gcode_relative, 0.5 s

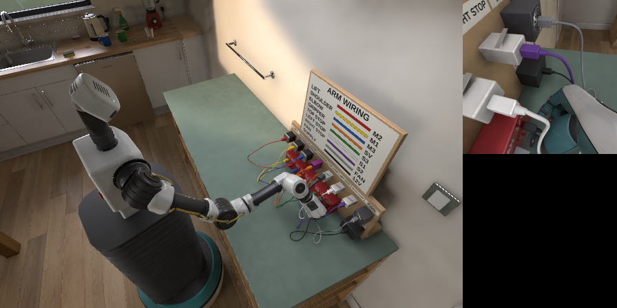R 624 -495 56, 64 6 -77, -25 -93 -28, 12, tips 15 27 124, 15 66 125, 7 43 74, -10 40 66, -22 39 59. Base. Camera -15 -741 1039, 40 57 -72, 78 -62 -6

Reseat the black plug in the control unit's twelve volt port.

G91 G1 X7.6 Y-1.3 Z-8.8 A-1.1 B0.6 C0.1 S12.5
M100 (thumb) 0.0 0.1 1.0
